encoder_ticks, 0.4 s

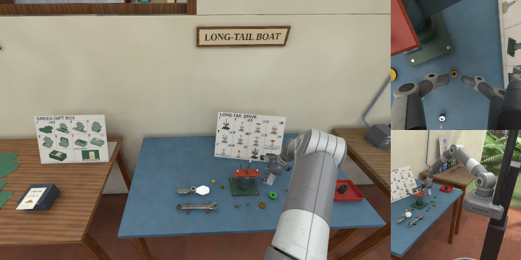R joints 32 64 3 73 6 49 -35, 686 -274 43, 18 20 -96, 92 -39 9, 22, tips 0 -24 158, 30 124 158, 0 21 160, -30 123 159. Torso joints 806. Base. Camera 26 154 927, 78 -2 -63, -3 -100 0
2409,2773,2084,2877,2120,2601,1649,22,0,-24,158,30,124,158,0,21,160,-30,123,159,806,0,0,2048

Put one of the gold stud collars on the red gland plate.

2410,2807,2087,2860,2127,2581,1649,22,0,-25,158,30,125,157,0,22,160,-30,125,157,806,0,0,2048
